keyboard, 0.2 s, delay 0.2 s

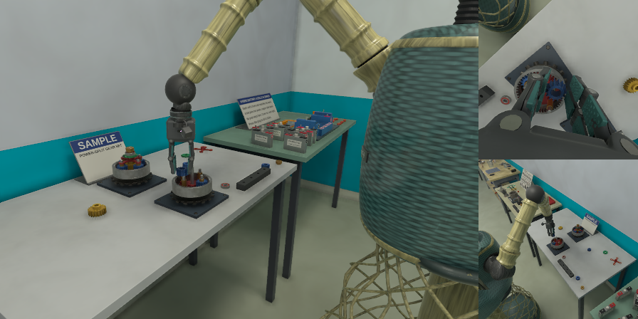R -166 331 878, -1 100 0, -99 -1 -10, 36. Base. Camera 483, 1 33 94, 100 -3 0

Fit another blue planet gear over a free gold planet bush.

> x10
